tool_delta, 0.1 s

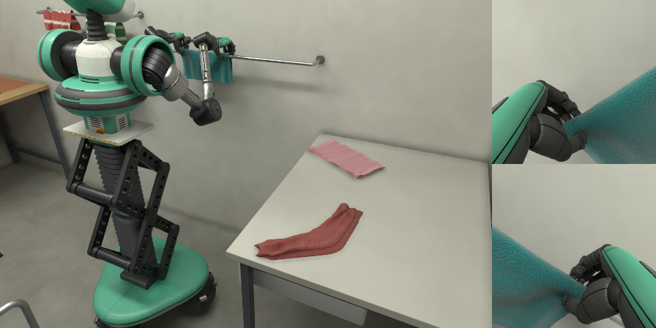R -115 430 1769, 25 86 46, 40 -52 75, 16, tips 15 33 124, 21 64 125, 4 64 126, -13 65 122, -28 61 109. L -321 423 1875, 24 85 47, -40 53 -75, 20, tips 15 -30 124, 21 -65 126, 4 -65 125, -13 -61 122, -28 -62 109. Base. Camera 976, -2 50 87, 100 4 0

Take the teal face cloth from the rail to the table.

R500500492499500500485t501513496i500492498m500495498r500497499l500500500 L500501495500500500480t501486496i500508498m500503499r501502499l500500500 B500500500
